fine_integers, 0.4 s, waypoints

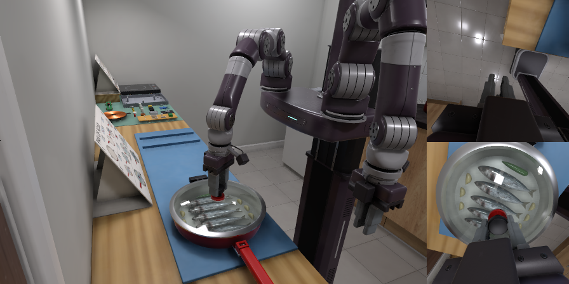R 441 137 122, 0 0 -100, -83 -55 0, 38. L 216 458 172, 0 0 -100, 1 -100 0, 15. Base. Camera 721 796 577, -34 -86 -39, -93 36 2
44110,13666,12221,27648,-14813,-13,3841,21602,45809,17198,31402,105,35,1538,0,0,0

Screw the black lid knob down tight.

44100,13578,11824,24128,-20024,-26,3032,21595,45801,17193,31404,106,39,1538,2,-9,0
